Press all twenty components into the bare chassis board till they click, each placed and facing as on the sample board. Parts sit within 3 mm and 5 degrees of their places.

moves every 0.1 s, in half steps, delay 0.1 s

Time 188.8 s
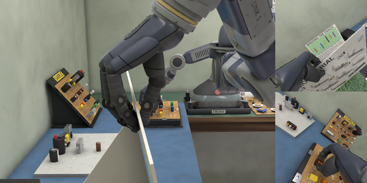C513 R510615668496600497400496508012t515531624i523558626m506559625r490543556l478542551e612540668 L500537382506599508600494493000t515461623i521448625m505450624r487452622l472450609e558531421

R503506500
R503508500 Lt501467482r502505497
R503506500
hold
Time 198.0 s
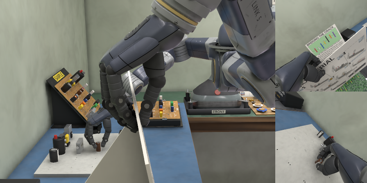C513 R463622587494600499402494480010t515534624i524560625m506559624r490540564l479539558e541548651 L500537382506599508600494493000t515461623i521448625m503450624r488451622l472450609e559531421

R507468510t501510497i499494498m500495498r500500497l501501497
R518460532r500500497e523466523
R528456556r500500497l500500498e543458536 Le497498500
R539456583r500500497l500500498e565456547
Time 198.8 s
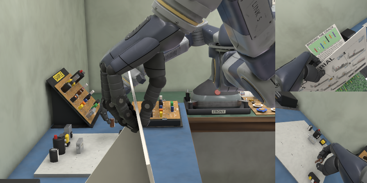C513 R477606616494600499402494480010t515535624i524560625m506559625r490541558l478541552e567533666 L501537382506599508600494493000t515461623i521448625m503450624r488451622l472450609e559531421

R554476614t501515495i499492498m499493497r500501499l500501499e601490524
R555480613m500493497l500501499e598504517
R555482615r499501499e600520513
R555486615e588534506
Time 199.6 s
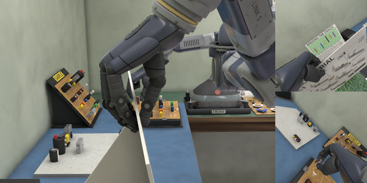C513 R500600664494600499402494480009t515535624i524560625m506559625r490542556l478542551e603540670 L500537382506599508600494493000t515461623i521448625m503450624r488451622l472450609e558531421

R550518605e525532494
R542526590
R537534572
R526540550
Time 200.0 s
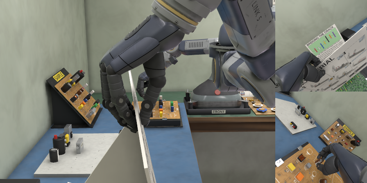C513 R510606686494600498402494480009t515535624i524560625m506559625r490542556l478542551e610550668 L500537382506599508600494493000t515461623i521448625m505450624r488451622l472450609e558531421

R516542533
R509536516
R503524505e497506500
R503512500
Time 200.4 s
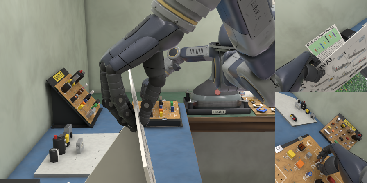C513 R512614691495600498402494480009t515535624i524560625m506559625r490542556l478542551e609555668 L500537382506599508600494493000t515461623i521448625m505450624r488451622l472450609e558531421

hold
hold
hold
R502502503498494501500
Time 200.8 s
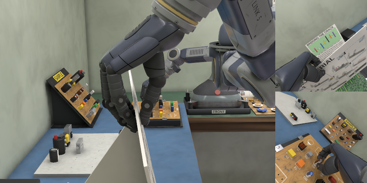C513 R512614691495600499402494480009t515535624i524560625m506559625r490542556l478542551e609555668 L501537382506599508600494493000t515461623i521448625m505450624r488451622l472450609e558531421

R504504502496490505500
R503504500496492505500
R503504500i498491497r500501500
R501504502500500500500
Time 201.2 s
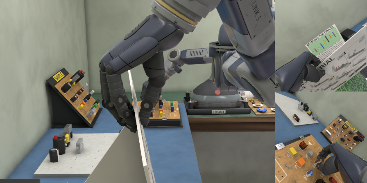C513 R512615691492600496404492474009t515535624i524560625m506559625r490542556l478542551e609558667 L500537382506599508600494493000t515461623i521448625m505450624r488451622l472450609e558531421

R501506502
R503506500
R503506500
hold
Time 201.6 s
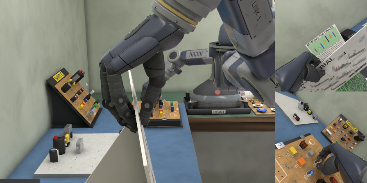C513 R512616691492600497404492475009t515535624i524560625m506559625r490543556l478542551e608558667 L501537382506599508600494493000t515461623i521448625m505450624r488451622l472450609e558531421

R503504500
hold
hold
R503510500
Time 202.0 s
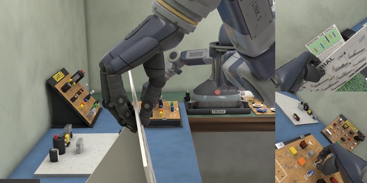C513 R512616691492600497404492475009t515535624i524560625m506559625r490543556l478542551e608558667 L501537382506599508600494493000t515461623i521448625m505450624r488451622l472450609e558531421

R503516500
R503520500
R503524500
R502526503
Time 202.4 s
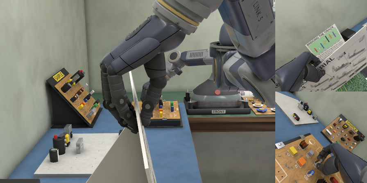C513 R513617691492600497404491475009t515535624i524559625m506558624r490543556l478542551e608559667 L501537382506599509600495493000t515461623i521448625m505450624r488451622l472450609e558531421

R501526502t502515495i498493498
hold
hold
R503516500
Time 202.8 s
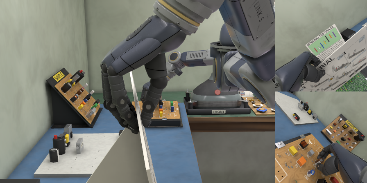C513 R513617691492600497404491475009t515535623i524560625m506558624r490543556l478542551e608560667 L501537382506599509600495493000t515461623i521448625m505450624r488451622l472450609e558531421

R503506500
R501500502
R501496502
R503494500
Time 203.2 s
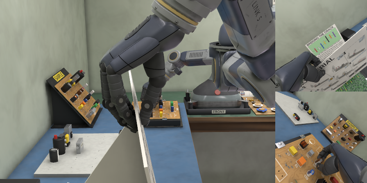C513 R513617691493600497404492475009t515535624i524560625m506558624r490543556l478542551e608559667 L501537382506599508600494493000t515461623i521448625m505450624r488451622l472450609e558531421

R503492500
hold
hold
hold
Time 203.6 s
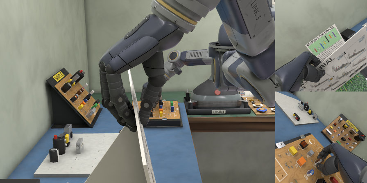C513 R513616691493600497404492475009t515535624i524560626m506559625r490543556l478542551e609559667 L500537382506599508600494493000t515461623i521448625m505450624r488451622l472450609e558531421

R500496500t500508498i499496499m500496499e497492502
R500498500t500499500i500499500m500499500
R503500500t500499500i500502500m500502500
Rt500498500i500503500m500503500
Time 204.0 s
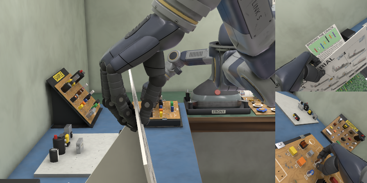C513 R512616691492600497404492475012t515533624i524561626m506559625r490543556l478542551e608558667 L501537382506599508600494493000t515461623i521448625m505450624r488451622l472450609e558531421

Rt500497500i500504500m500504500
Rt500495500i500505500m500506500r500499502l500499501
Rr500499504l501497503
Rt500497500l500499504
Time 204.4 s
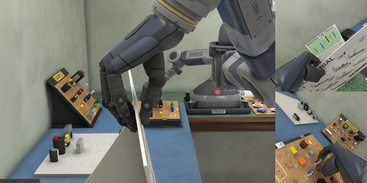C513 R513616691492600497404492475022t515529624i524567626m506565625r490542558l478541552e608558667 L501537382506599508600494493000t515461623i521448625m505450624r488451622l472450609e558531421

Rr500499506l500499503
Rr500499505l500501504
Ri500499499r500499505l501499504
R502502499r500500502l501499504
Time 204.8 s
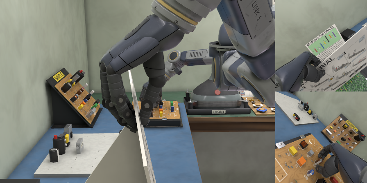C513 R513616691493600497404492475024t515527624i524567626m506566625r490540565l478540557e608558667 L501537382506599508600494493000t515461623i521448625m505450624r488451622l472450609e558531421

Rr500500501
hold
hold
R502484499
R498466494t500495500i500504500m500504500
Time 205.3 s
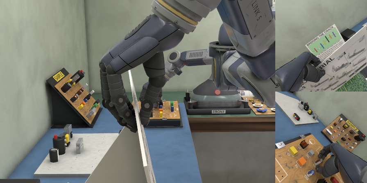C513 R513616691493600497404492475024t515527624i524566625m506566625r490540566l479539559e609558667 L501537382506599508600494493000t515461623i521448625m505450624r488451622l472450609e558531421

R491450474500504500500
R482442451500506500500e511454505
R469448422502510499500t500499500e506444505
R459464397502514499500m500501500e490440507
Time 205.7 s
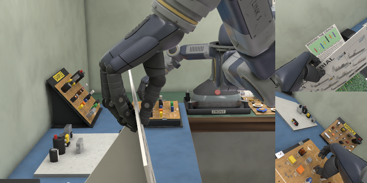C513 R509605683493600497403492478032t515523624i524570625m506570625r490540566l479539559e610549668 L501537382506599508600495493000t515461623i521448625m505450624r488451622l472450609e558531421

R452482384500514500500e476440507
R453494382499514498500
R452506380499516498500
R453516382500516500500
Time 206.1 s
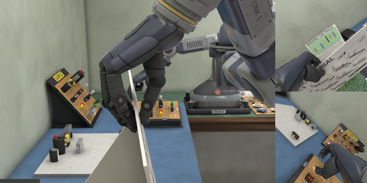C513 R498602658494600499401494489033t515523624i524570625m506571625r490540566l479539559e600535670 L500537382506599508600494493000t515461623i521448625m505450624r488451622l472450609e558531421

R453522386500516500500
R456526394500514500500
R463530406498514501500e413528495 Lt504467482i498524486m500511493r500504498
R469534422498512501500e424546493
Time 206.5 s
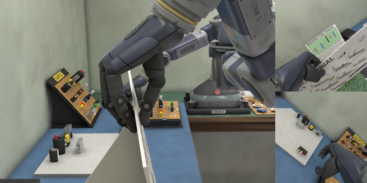C513 R488608633495600500400495499033t515523624i524570625m506571625r490540566l479539559e580533669 L500537382506599508600494493000t515461623i521448625m505450624r488451622l472450609e558531421

R476534441500510500500e437548491
R483532458e450542489
R490528475500504500500e471534494
R497522490e483524497
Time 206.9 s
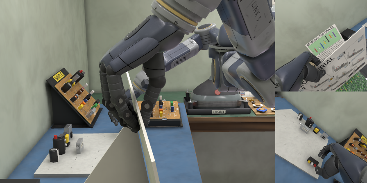C513 R482615620495600500400495505033t515523624i524570625m506571625r490540566l479539559e569542667 L500537382506599508600494493000t516461624i521449624m508450624r487452621l472450609e558531421

R502512496e493510500
hold
R503500500
Lt503466482m497512493r501502499
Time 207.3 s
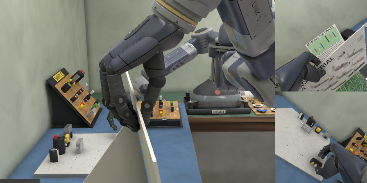C513 R482618619495600500400495506033t515523624i524570625m506571625r490540566l479539559e568543667 L501537382506599508600494493000t516461624i521449624m508450624r487452621l472450609e558531421

R501500502
R502508503500500503500
R504518502 Lm499511493
R504522502
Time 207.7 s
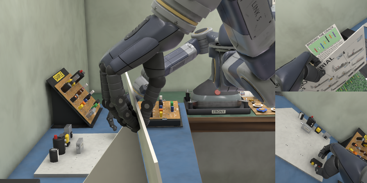C513 R482619619494600500400494506033t515523624i524570625m506571625r490540566l479539559e569545667 L500537382506599508600494493000t516461624i521448625m505450624r488452621l472450609e558531421

R501520502t500504500i500497500m500496500
R501516502m500495500
R502508503t500504500i500497500m500495500
R504504502t500504500i500497500m500495500
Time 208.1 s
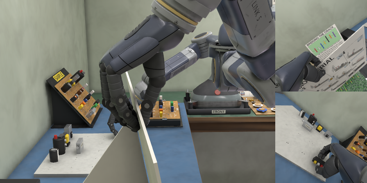C513 R482623620494600500400494505026t515526624i524568625m506567625r490540566l479539559e569548667 L500537382506599508600494493000t516461624i521448625m507450624r488452621l472450609e558531421

Ri500497500m500495500
Rt500504500i500497500m500495500
Rt500504500i500497500m500495500
Rt500499500i500497501m500500499
